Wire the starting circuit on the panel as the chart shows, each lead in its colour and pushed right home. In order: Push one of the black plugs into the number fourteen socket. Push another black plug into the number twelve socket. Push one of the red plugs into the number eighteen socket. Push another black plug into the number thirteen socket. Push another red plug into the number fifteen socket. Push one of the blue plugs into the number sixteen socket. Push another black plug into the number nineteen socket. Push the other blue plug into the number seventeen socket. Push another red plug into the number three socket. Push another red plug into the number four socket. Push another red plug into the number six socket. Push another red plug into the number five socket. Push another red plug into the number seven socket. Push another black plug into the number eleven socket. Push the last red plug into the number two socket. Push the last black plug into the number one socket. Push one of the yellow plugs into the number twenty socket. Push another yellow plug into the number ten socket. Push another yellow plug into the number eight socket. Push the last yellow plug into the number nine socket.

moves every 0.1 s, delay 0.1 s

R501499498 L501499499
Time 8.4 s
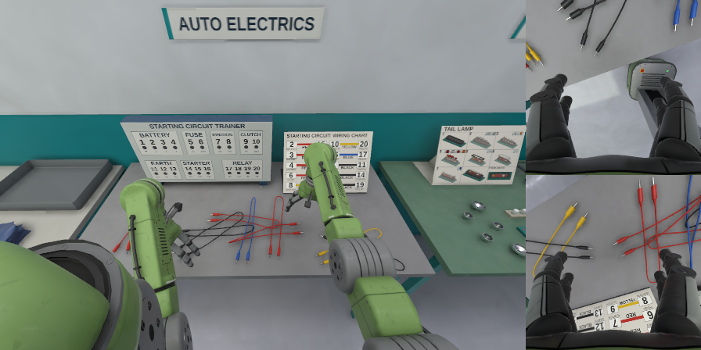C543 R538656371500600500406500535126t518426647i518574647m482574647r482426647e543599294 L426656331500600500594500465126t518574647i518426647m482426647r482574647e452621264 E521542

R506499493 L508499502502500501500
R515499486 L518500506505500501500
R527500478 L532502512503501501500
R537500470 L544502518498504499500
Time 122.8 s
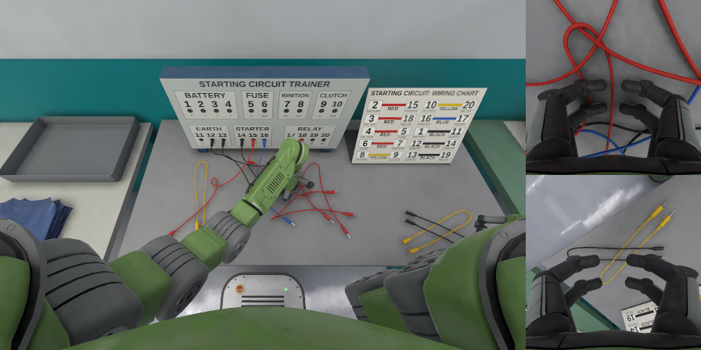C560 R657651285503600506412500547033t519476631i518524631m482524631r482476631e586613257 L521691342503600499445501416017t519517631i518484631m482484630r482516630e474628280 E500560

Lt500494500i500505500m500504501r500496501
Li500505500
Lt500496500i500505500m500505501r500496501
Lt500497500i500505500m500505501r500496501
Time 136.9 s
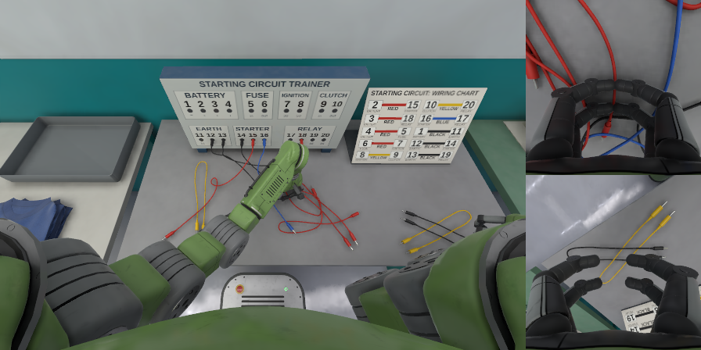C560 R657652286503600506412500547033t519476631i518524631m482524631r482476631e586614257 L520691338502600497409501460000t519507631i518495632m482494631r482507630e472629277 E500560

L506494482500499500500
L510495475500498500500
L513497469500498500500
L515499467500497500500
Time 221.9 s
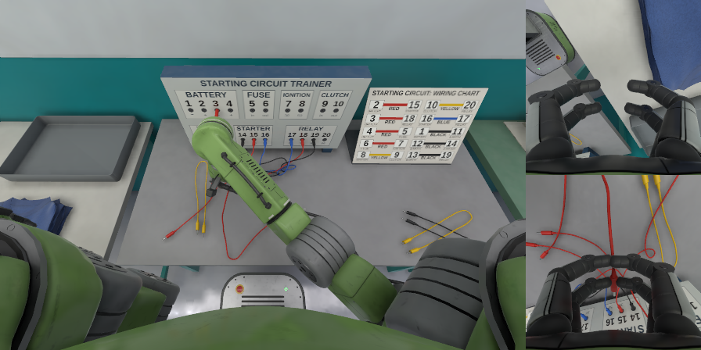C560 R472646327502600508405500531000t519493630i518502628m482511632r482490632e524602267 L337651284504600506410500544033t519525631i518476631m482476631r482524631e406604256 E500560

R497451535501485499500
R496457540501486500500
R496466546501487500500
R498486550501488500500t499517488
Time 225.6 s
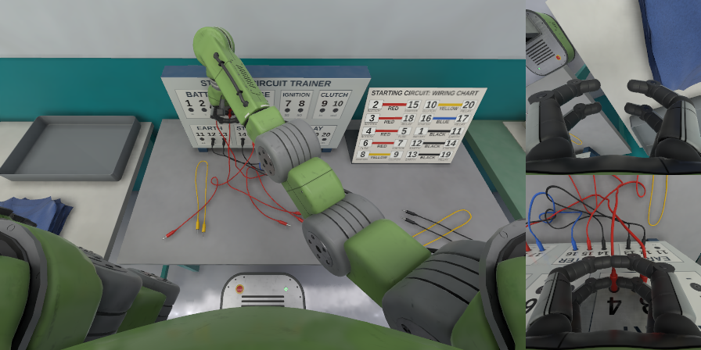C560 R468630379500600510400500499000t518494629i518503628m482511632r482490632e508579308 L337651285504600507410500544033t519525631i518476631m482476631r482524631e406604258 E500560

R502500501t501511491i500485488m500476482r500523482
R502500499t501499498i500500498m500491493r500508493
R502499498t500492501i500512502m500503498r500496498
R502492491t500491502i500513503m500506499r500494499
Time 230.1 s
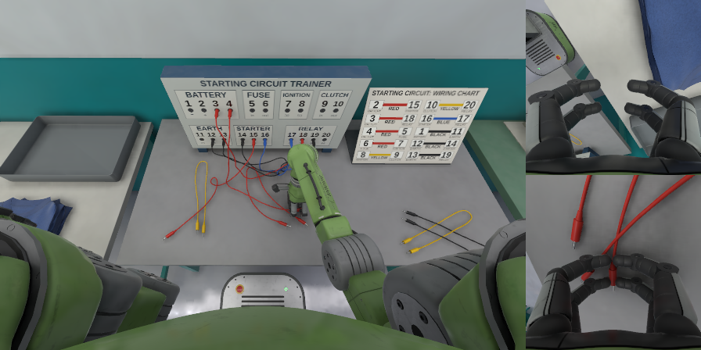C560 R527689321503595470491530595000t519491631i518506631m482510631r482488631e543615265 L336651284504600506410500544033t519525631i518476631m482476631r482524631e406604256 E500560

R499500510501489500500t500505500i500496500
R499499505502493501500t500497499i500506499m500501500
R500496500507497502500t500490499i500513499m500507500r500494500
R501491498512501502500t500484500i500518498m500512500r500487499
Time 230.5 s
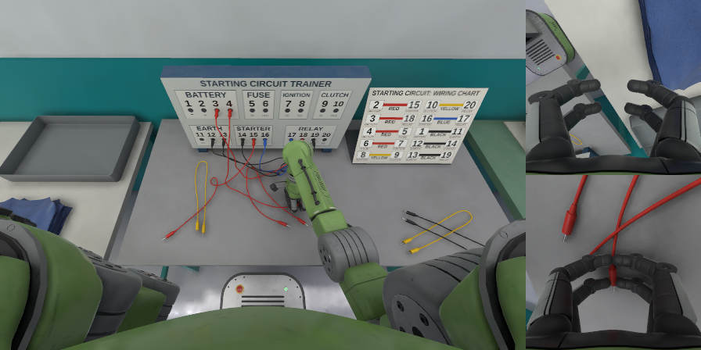C560 R527689324506596473478528593000t519491631i518508631m482511631r482488631e541615268 L337651284504600506410500544033t519525631i518476631m482476631r482524631e406604256 E500560

R502484496511508501500t500486500i500515500m500513500
R502480495508517499500r500492500
R501482490507528498500t500497499
R501487484507536497500i500501500e506498472
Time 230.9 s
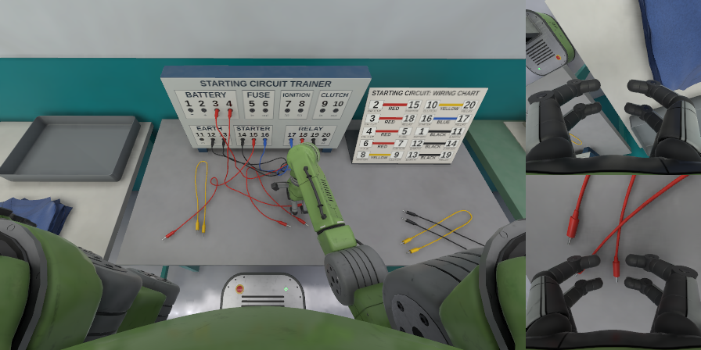C560 R527682324503599486493514599032t519476631i518524631m482524631r482476630e543615259 L336651284504600506410500544033t519525631i518476631m482476631r482524631e406604256 E500560

R502493479507540495500e507502469
R502497476506539495500e507502470
R501499479505531495500e506501476
R501501484503520497500e505504484 Le500499500
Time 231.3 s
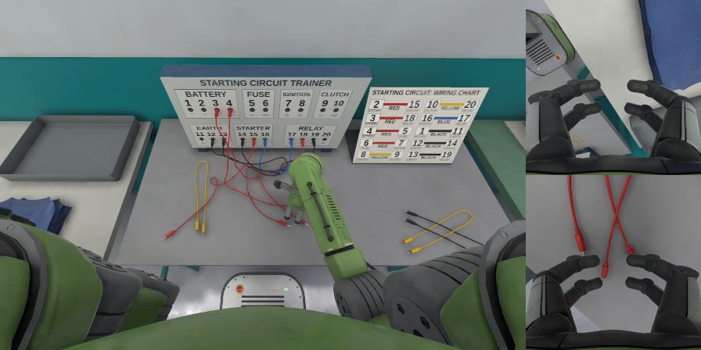C560 R527679315504600495546503589033t519476631i518525631m482525631r482476631e546614246 L336650284504600506410501544033t519525631i518476631m482476631r482524631e406603256 E500560

R501501491501510498500e502504492
hold
hold
R501500500
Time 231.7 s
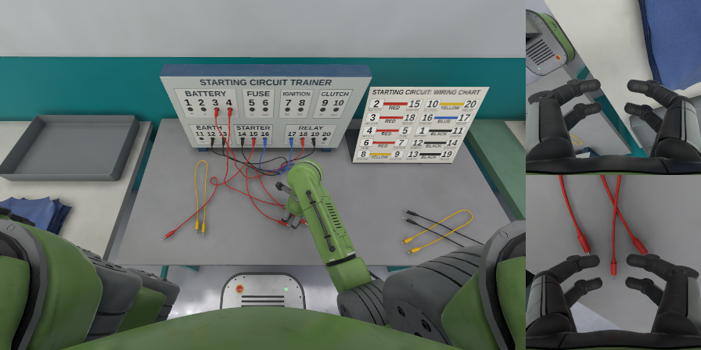C560 R527679313506600496558500582033t519476631i518525631m482525631r482476631e548615242 L336650284504600506410500544033t519525631i518476631m482476631r482524631e406603256 E500560

hold
R501501499501500501500t500504500i500497500m500496500r500503500e501495498
R501508498503499504500t500506500i500495500m500495500r500505500
R502514498505497507500i500495500m500495500r500505500
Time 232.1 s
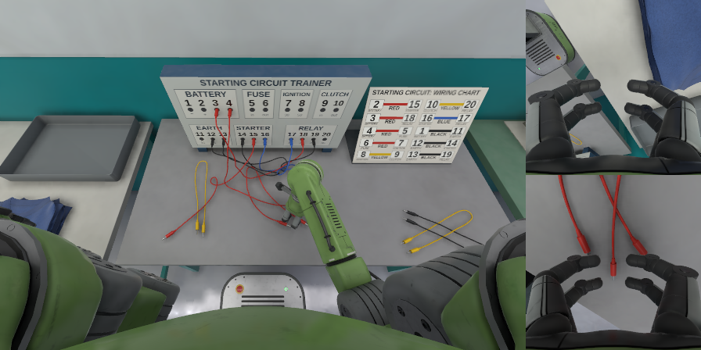C560 R527680313505600497557500582030t519478631i518523631m482523631r482477631e548615242 L336651284504600506410500544033t519525631i518476631m482476631r482524631e406603256 E500560

R502518497506497509500i500495500m500495500r500505500
R501517498506497509500t500502500m500497500r500503500
R501516498504498506500t500502498i500493497m500493497r500507497
R501513499t499500500i500497500m500497500r500502500
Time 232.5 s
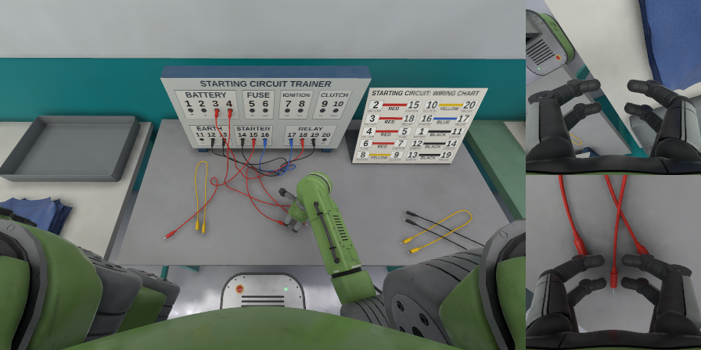C560 R527688312493600504554500584020t519482631i518518631m482518631r482482631e549617236 L336651284504600506410500544033t519525631i518476631m482476631r482524631e406603256 E500560

R501509500t500499500i500499500m500498500r500501500
R501507500t500504498i500493497m500493497r500507497
R501507498498500497500t500511495i500484491m500484491r500517491
R501507498497500494500t500512495i500482490m500483490r500518490
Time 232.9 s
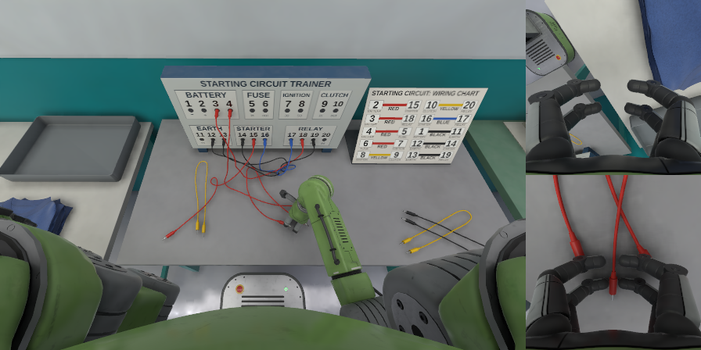C560 R527690313492600504554501584011t518485628i518512628m482512629r482488628e549619236 L336651284504600507410500544033t519525631i518476631m482476631r482524631e406603257 E500560

R501506498496500492500t500512494i500482488m500479486r500521486
R501504499496500492500t500508496i500486491m500478485r500522485
R500502499497500494500t500511495i500483489m500475484r500524484
Rt500511495i500482489r500525485
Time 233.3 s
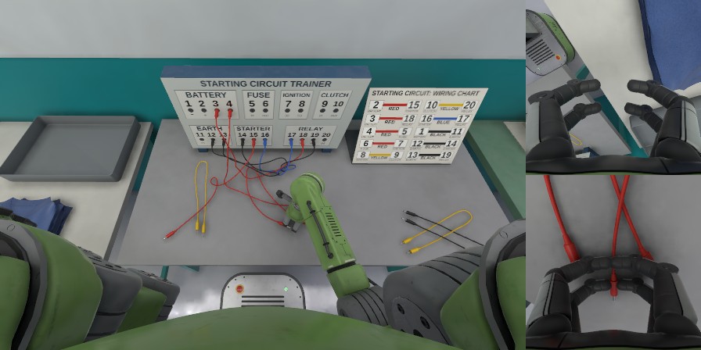C560 R527691313502600499554500584000t518492625i518504625m482511627r482490627e548619239 L336651284504600506410500544033t519525631i518476631m482476631r482524631e406603256 E500560

R501502498t500512494i500482488m500474484r500525484
Rt500512493i500481487m500474482r500526482
Rt500513493m500473482r500527482
Ri500480486
R501501498m500473481r500527481
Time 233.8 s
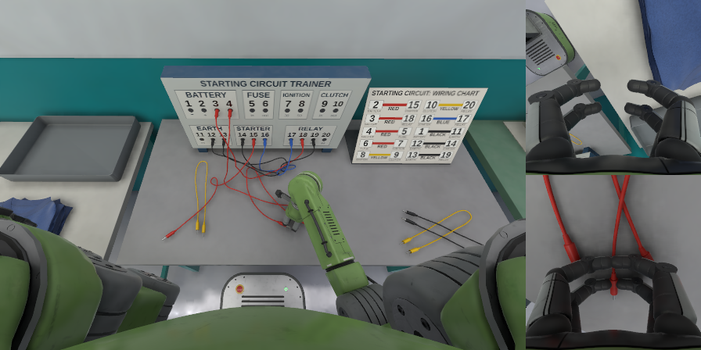C560 R527691313503600499554499584000t518493626i518504626m482510629r482490629e548619240 L336651284504600507410500544033t519525631i518476631m482476631r482524631e406603257 E500560

R501492499t500513492m500472481
R501479499499498500500t500514491i500479484m500472480r500527480
R500463500500491500500m500471479r500528479
R498453502500483499500i500478483e499488503
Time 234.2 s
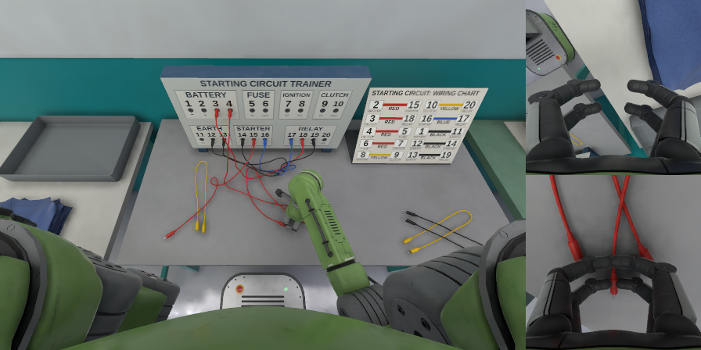C560 R527687312503600498553500585000t518494628i518504628m482510630r482490630e548617240 L336651284504600506410500544033t519525631i518476631m482476631r482524631e406603256 E500560

R494449508499473499500e497494512 Le500499500
R489450515499467499500t500514490e493493522
R484455521499464499500e490496529 Le500498500
R481461524499463499500r500529478e488496532 Le500497500
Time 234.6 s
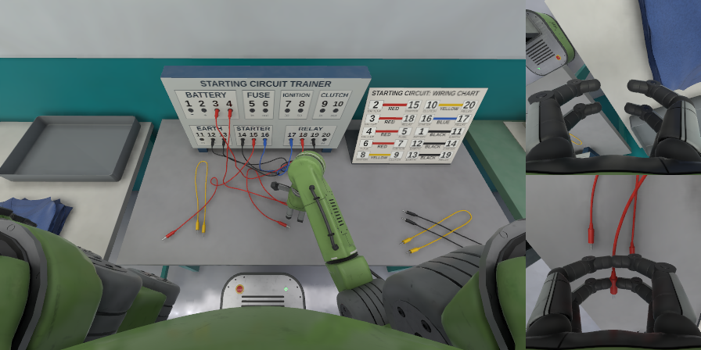C560 R525668316504600500522499598000t518494628i518504628m482510630r482490630e547614244 L336651284504600506410501544033t519525631i518476631m482476631r482524631e406603257 E500560

R481465524500463499500e487493532
R482466523501463499500e487489527
R483466521503464499500e489492522
R483467520506464500500
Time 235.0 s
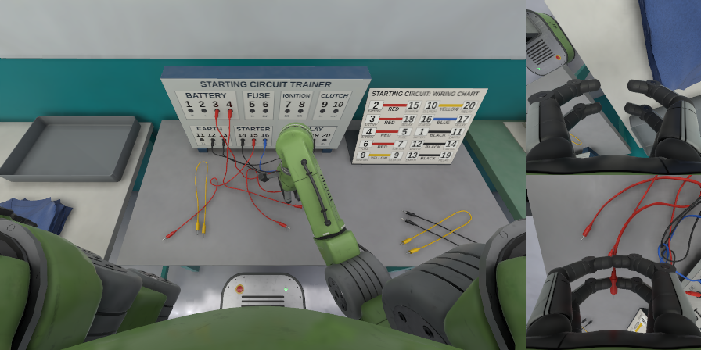C560 R517654325505600502470499595000t518494628i518504628m482510630r482490630e542612255 L336652284504600506410501544033t519525631i518476631m482476631r482524631e406602256 E500560

R483467521508464500500m500471478
R483467521507464500500
R483466523503464498500
R481466526499464496500
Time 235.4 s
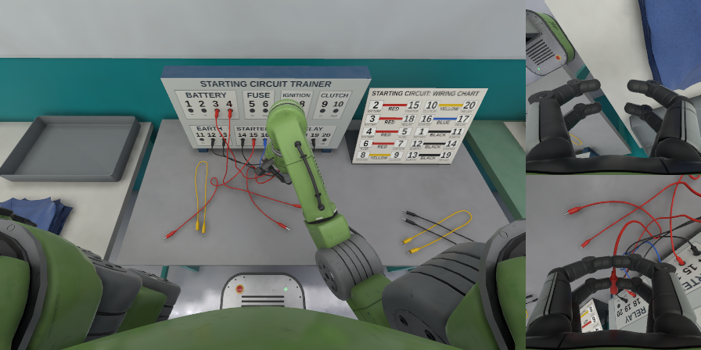C560 R509640335502599513427492568000t518494628i518504628m482510630r482490630e538609263 L336651284504600506410500544033t519525631i518476631m482476631r482524631e406602256 E500560

R480467531499464496500
R481473537500465498500e483476538
R487489544498468498500e485479541 Le499502500
R493504548497474498500e487483543
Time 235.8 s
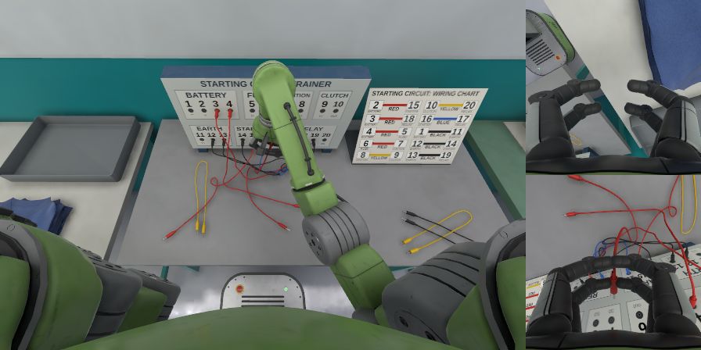C560 R501627347500599512403497523000t518494628i518504628m482510631r482490631e531600277 L337652284504600506410500544033t519525631i518476631m482476631r482524631e407602256 E500560

R498514544498485499500e491491536
R500514537
R502510526
R502504517
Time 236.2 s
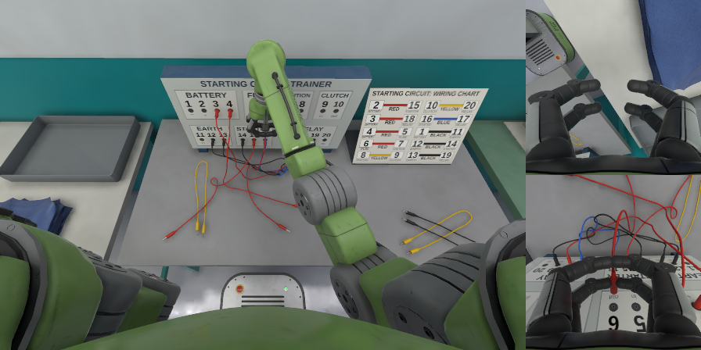C560 R498630365500600508400500498000t518494628i518504628m482510631r482490631e527593292 L337651284504600506410500544033t519525631i518476631m482476631r482524631e407603256 E500560

hold
R501500501
R502500499501500500500
hold
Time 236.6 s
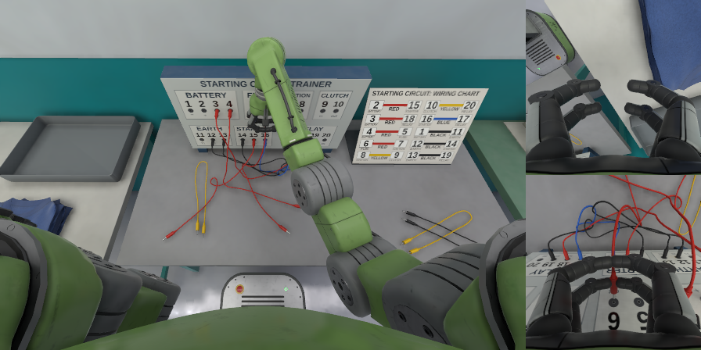C560 R498631370500600509400500499000t518494628i518504628m482510631r482490631e526593296 L337651284504600506410500544033t519525631i518476631m482476631r482524631e407603256 E500560

hold
hold
hold
hold
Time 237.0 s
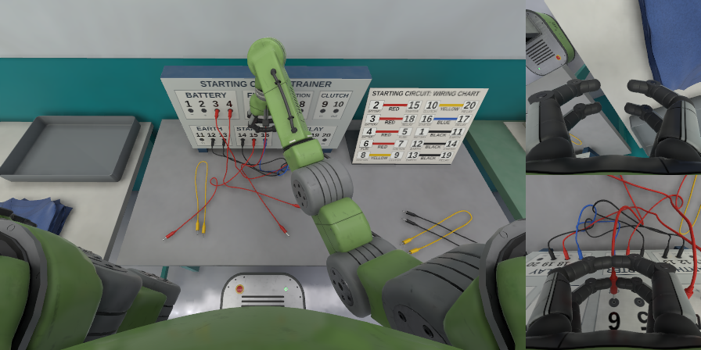C560 R498632370500600509400500498000t518494628i518504628m482510631r482490631e526594296 L337651284504600506410501544033t519525631i518476631m482476631r482524631e406603256 E500560

R501500501
R501500504
R502500506
R501500507
R501499508
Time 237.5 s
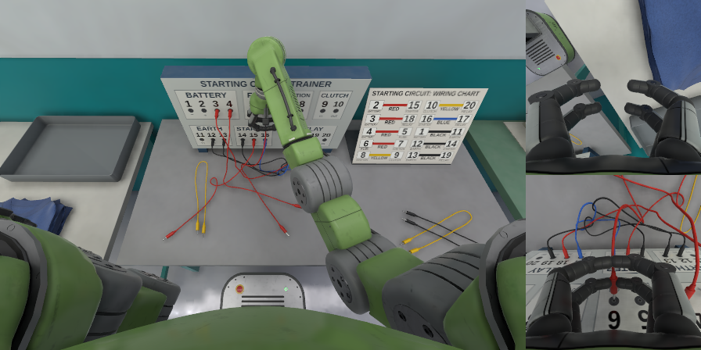C560 R498632372500600509400500498000t518494628i518504628m482510631r482490631e526593297 L337651284504600506410500544033t519525631i518476631m482476631r482524631e406603256 E500560

R502498508
R502498505
hold
hold
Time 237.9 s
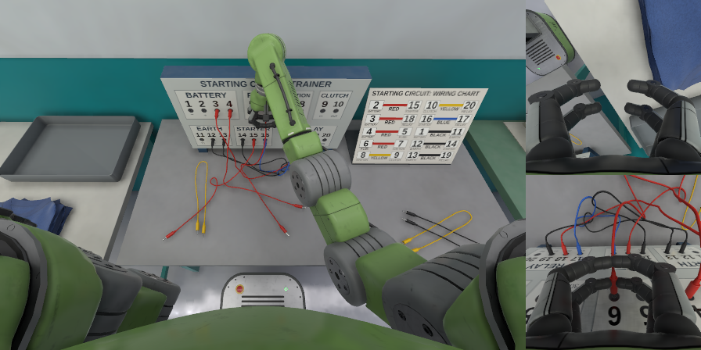C560 R499632375500600509400500498000t518494628i518504628m482510631r482490631e525592300 L337651284504600507410500544033t519525631i518476631m482476631r482524631e407603256 E500560

hold
R501497504
R501496507
R501496510
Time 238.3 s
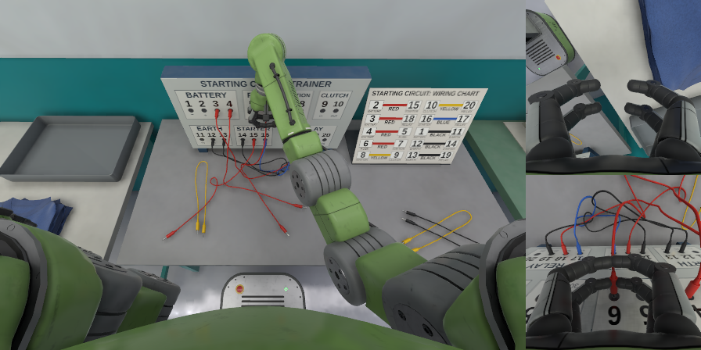C560 R499632375500600509400500498000t518494628i518504628m482510631r482490631e525592301 L337651284504600507410500544033t519525631i518476631m482476631r482524631e406603256 E500560

R501497510
R501498510
R501498508
hold
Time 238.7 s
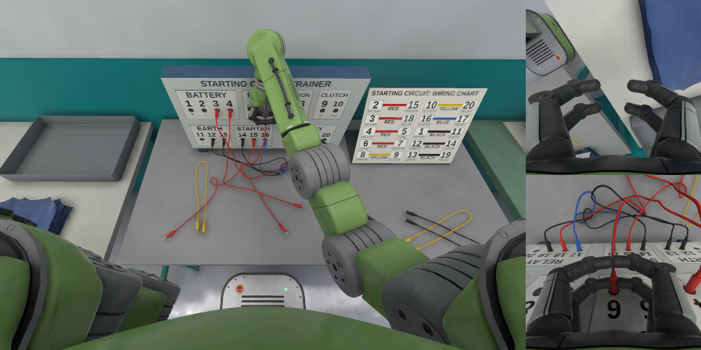C560 R498631378500600509400500498000t518494628i518504628m482510631r482490631e525590304 L337651285504600507410500544033t519525631i518476631m482476631r482524631e406603257 E500560

hold
hold
R501498503
R501498501t501510494i500485489m500478485r500522485
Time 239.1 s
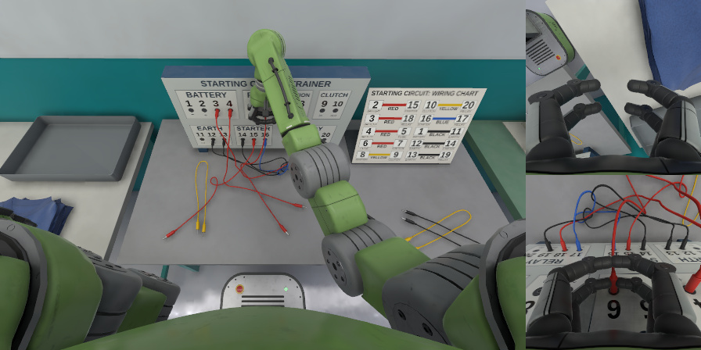C560 R498631379500600509400500498000t518494628i518504628m482510631r482490631e525590305 L337651285504600507410500544033t519525631i518476631m482476631r482524631e406603257 E500560

R501499500t501499499i500500498m500493494r500507494
R501498498t500491502i500511502m500505499r500496499
R501492491t500491503i500513503m500506500r500494500
R501485482t500493502i500511503m500507500r500494500
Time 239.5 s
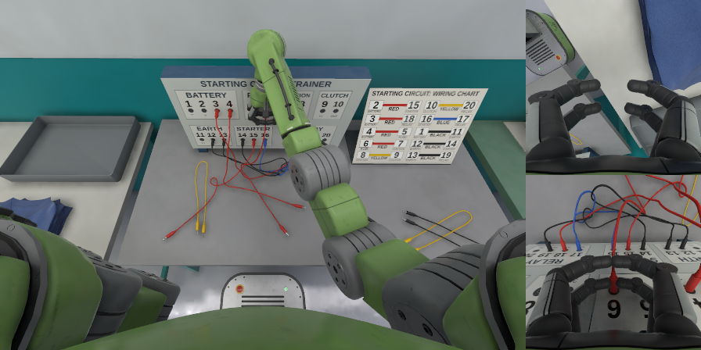C560 R498631377500600509400500499000t518491628i518506628m482511630r482489630e525590302 L337651284504600506410500544033t519525631i518476631m482476631r482524631e406603256 E500560

R501480469500502500500m500504501
R502478458501506500500i500501500m500501500r500499500
R502483447503516502500
R505491441505526504500
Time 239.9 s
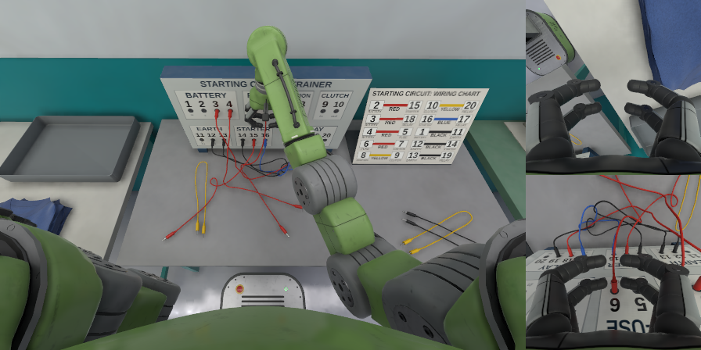C560 R499624366500599511400499502016t518484630i518516631m482517631r482483630e527590292 L337651284504600506410501544033t519525631i518476631m482476631r482524631e407603255 E500560

R513503444506534506500
R521514452507536508500t500497500i500503500m500502500r500497500
R526525464503537507500t500492500i500508500m500508500r500492500
R527532475498537505500i500508500
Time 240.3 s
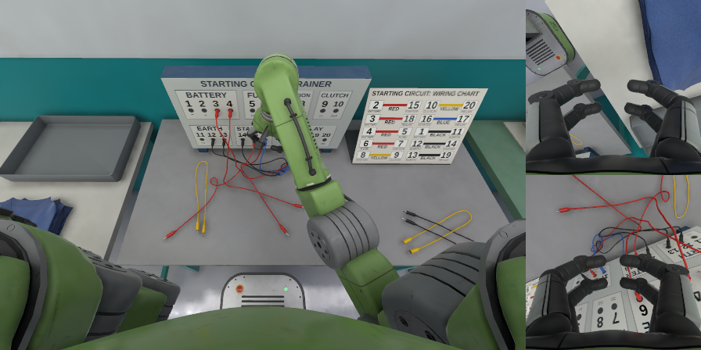C560 R503624346498598522410489542017t518483630i518516630m482517630r482483630e534598271 L337651284504600507410501544033t519525631i518476631m482476631r482524631e406603256 E500560

R526538482492538503500
R523540485489537501500t500498500
R521540486488537499500
R521541486490537499500
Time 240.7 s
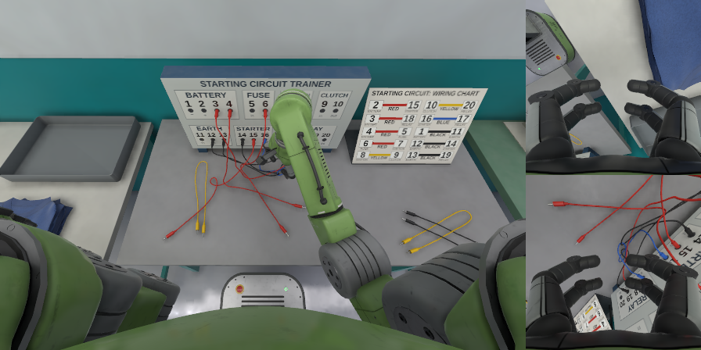C560 R513639337503599514444490582032t518476630i518524631m482524631r482476630e539604262 L336651284504600506410501544033t519525631i518476631m482476631r482524631e406603256 E500560

R522543485494536500500
R522545484498536500500
R522548483499535500500
R520549484500533500500
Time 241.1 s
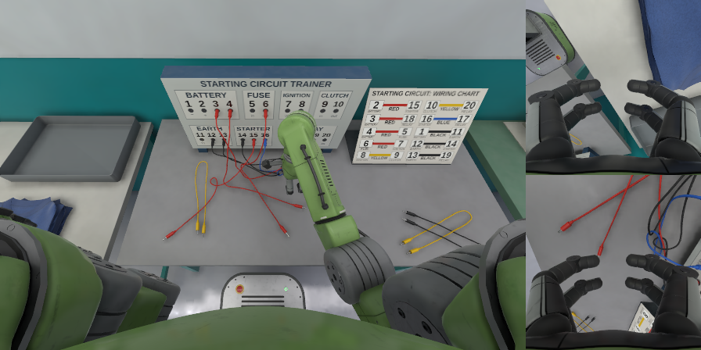C560 R522656331507600501493500600033t518475630i518524631m482524631r482476630e542607259 L337651284504600506410500544033t519525631i518476631m482476631r482524631e406603256 E500560

R512546487501525501500
R502539491501515500500
R495527496501507500500
R493517498
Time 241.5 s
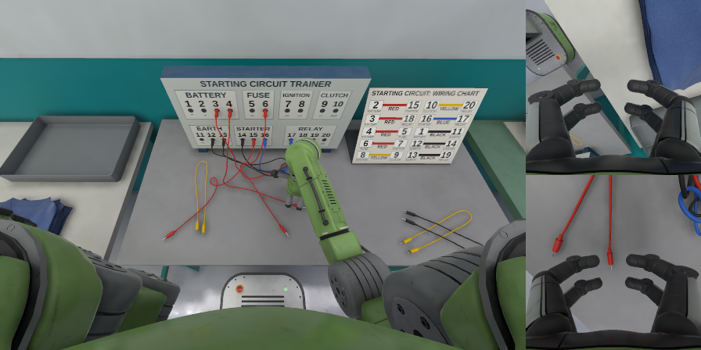C560 R526675327507600498529500596033t518475630i518524631m482524631r482476630e544613254 L336651284504600506410500544033t519525631i518476631m482476631r482524631e406603256 E500560

R496508499
hold
hold
R501499499
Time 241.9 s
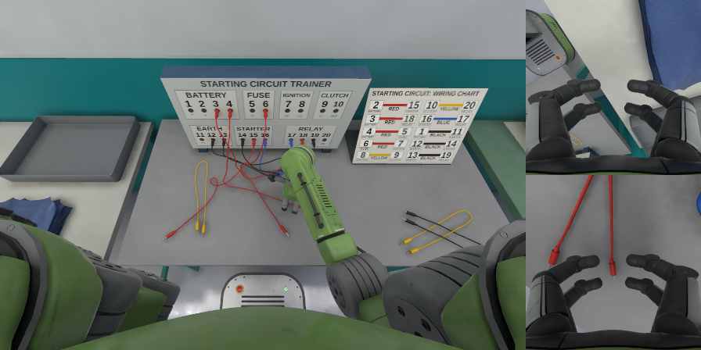C560 R525680326507600498531499595033t518475630i518524631m482524631r482476630e544614254 L337651284504600506410501544033t519525631i518476631m482476631r482524631e406603256 E500560

R500501499t500504500i500497500m500497500r500503500
R500507498500498500500t500506500i500495500m500495500r500505500
R501514497499496500500i500495500
R501518497499495501500t500501499i500497499m500497499r500503499
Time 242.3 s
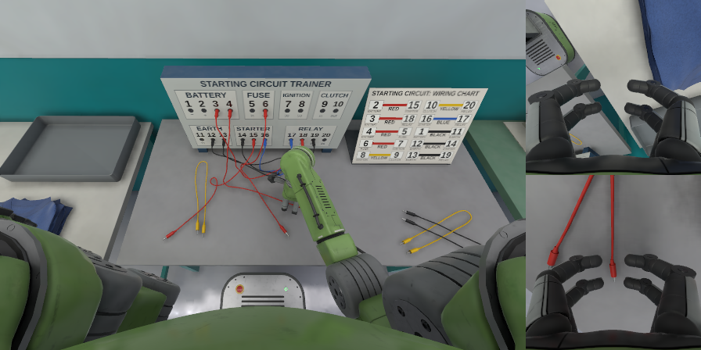C560 R524682326507600498530499595025t518480630i518521631m482521631r482479630e544615254 L336651284504600506410500544033t519525631i518476631m482476631r482524631e406603256 E500560

R501519497500495501500t500506497i500490495m500489495r500510495
R501516498t500499500i500499500m500499500r500501500
R501513499t500502499i500493498m500493498r500507498
R500510499t500499502i500501503m500501503r500499503
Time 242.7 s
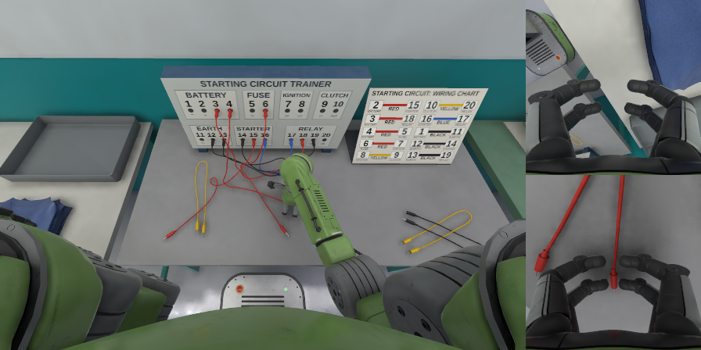C560 R524689325506600498525500597017t518483629i518515629m482515629r482485628e544617253 L336651284504600506410500544033t519525631i518476631m482476631r482524631e406603256 E500560

R500507499t500501500i500498500m500498500r500502500
Rt500508497i500489495m500489495r500511495
R501503499t500509497i500487494m500486493r500513493
Rm500489495r500511495
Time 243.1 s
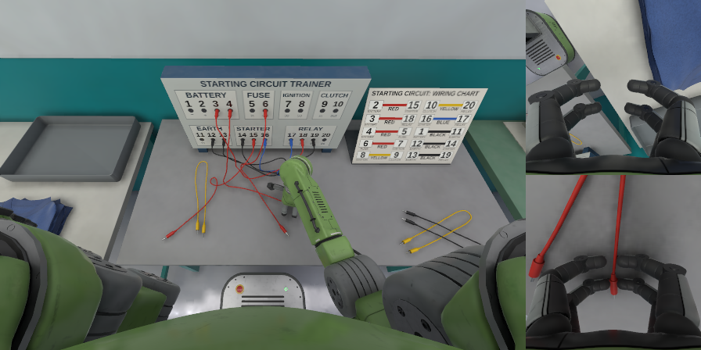C560 R524691326506600498524500597006t518487627i518509627m482511628r482489628e544618254 L336651284504600506410500544033t519525631i518476631m482476631r482524631e406603257 E500560

Rt500506499i500492497m500487494r500513494
Rt500511495i500484490m500479487r500522487
Rt500514492i500481486m500475483r500525483
Rt500514492i500480486r500526483
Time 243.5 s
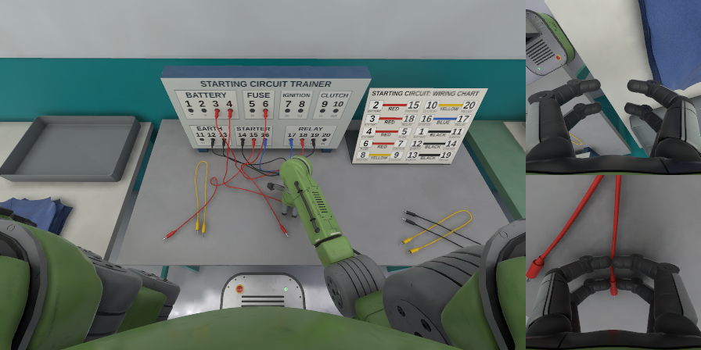C560 R524691326506600498524500597000t518492627i518505626m482510628r482489628e544618254 L337651284504600506410500544033t519525631i518476631m482476631r482524631e406603256 E500560

Ri500480486m500474482r500527482
Rt500513492i500479486
Rt500514492i500479485
Rt500514491i500478484m500473481r500528481
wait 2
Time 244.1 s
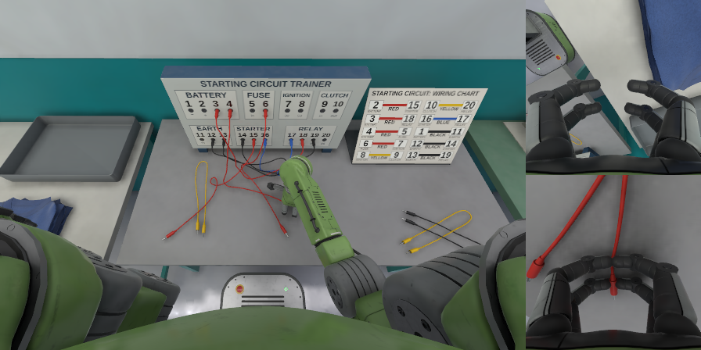C560 R524691326506600499524500597000t518493628i518505628m482510629r482489629e544618254 L337651284504600506410500544033t519525631i518476631m482476631r482524631e406603257 E500560

Rt500514490
R502500498i500478483m500473480
R502491498
R501478498r500529480
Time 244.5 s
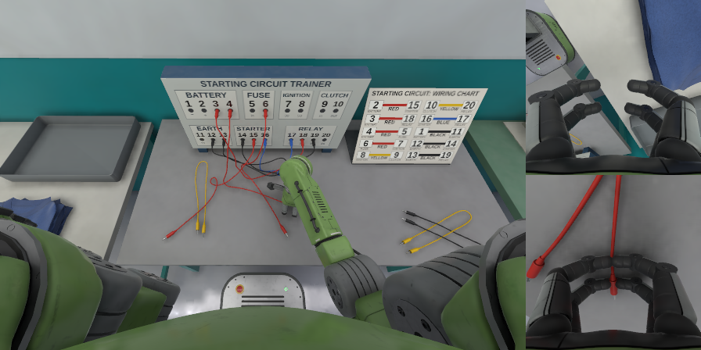C560 R524691326506600498525500597000t518493628i518505628m482510630r482489629e544618254 L337651284504600506410500544033t519525631i518476631m482476631r482524631e406603256 E500560

R499462497500496500500t500515489i500477482m500472479
R496452494500491500500r500529479e500488496
R488447495500481500500e498493500
R480446498499472499500e495495507
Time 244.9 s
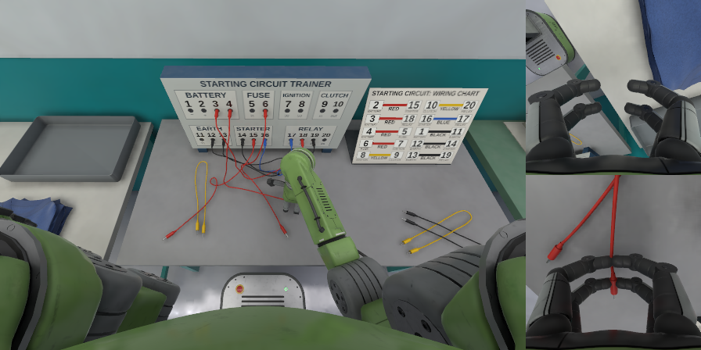C560 R524678324506600499519500598000t518493628i518505628m482510630r482490630e544614251 L336651284504600506410501544033t519525631i518476631m482476631r482524631e406603256 E500560

R477447506499465499500
R477448513500463499500
R479452516502462500500
R479454516505462501500
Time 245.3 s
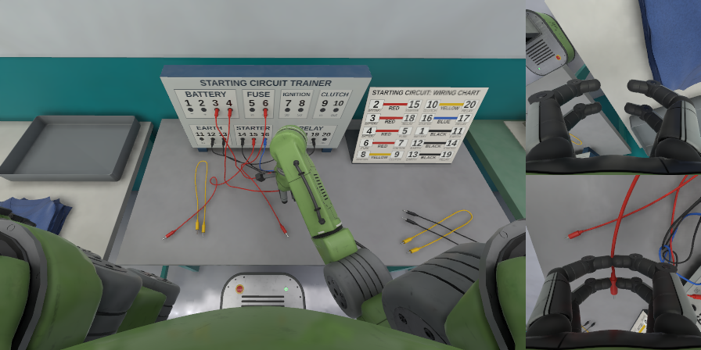C560 R515656326507600503475499597000t518493629i518505628m482510630r482490630e542610256 L336650284504600506410500544033t519525631i518476631m482476631r482524631e406603256 E500560

R478458515507462501500
R476459516507462500500
R473462519503463498500t500515489
R470464524498463497500m500471478e475481539 Le499499500
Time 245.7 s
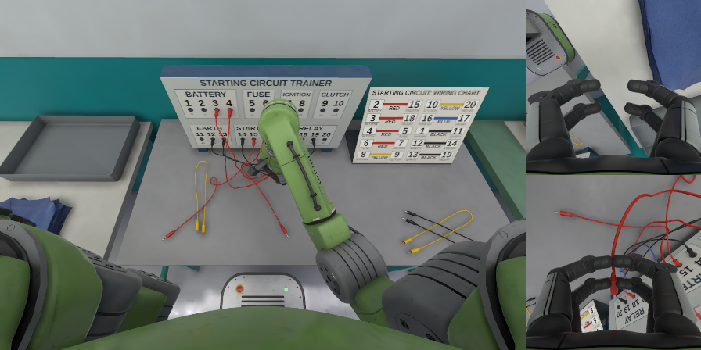C560 R505638333502599514428492569000t518493629i518505628m482510630r482490630e537605262 L337650284504600506410500544033t519525631i518476631m482476631r482524631e406603256 E500560

R467469531495463496500e471475547
R467475537495464496500e471469547 Le500499500
R474489544497468498500r500529478e476477544
R484505548500473500500t500516489i500477482e483491541 Le499502500
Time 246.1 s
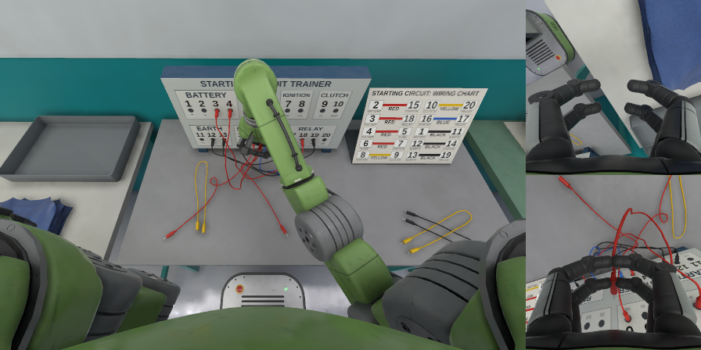C560 R492627345502600509403500524000t518493629i518505628m482510631r482490631e526596279 L336651284504600506410500544033t519525631i518476631m482476631r482524631e406603256 E500560

R495515546502484501500
R500515539
R502511528502499501500t500516488i500476481
R502505519
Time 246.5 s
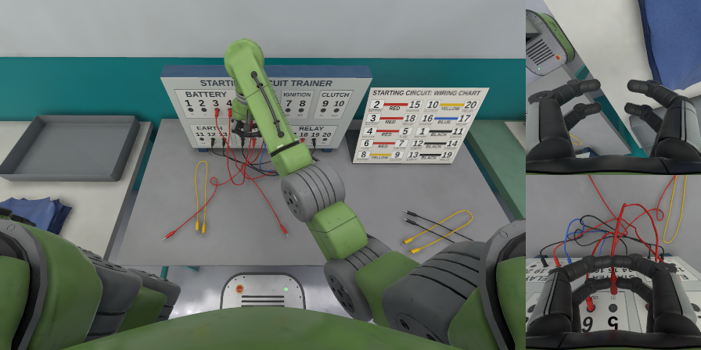C560 R487630363500600508400500498000t518494629i518505629m482510631r482490631e521592294 L337650284504600506410500544033t519525631i518476631m482476631r482524631e407603256 E500560

R501501509r500530477
hold
hold
Rm500470477
